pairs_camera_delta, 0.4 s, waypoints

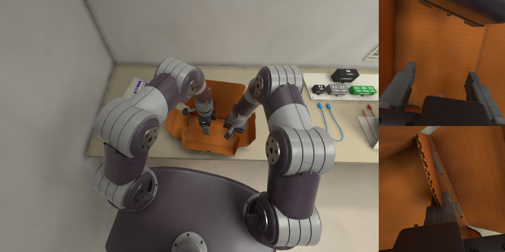R 211 31 894, 1 42 91, 93 34 -17, 2. L 91 -2 871, 17 51 84, -20 86 -47, 74. Base. Camera 828, 0 -48 -88

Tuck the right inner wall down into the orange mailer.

R: position x=+0 y=+3 z=+4 rotation rx=-0.6 ry=-0.2 rz=+0.1 grip=-2 | L: position x=-62 y=-9 z=-59 rotation rx=+2.4 ry=-4.1 rz=+12.2 | base forward=+1 left=+0 turn_left=+0.0
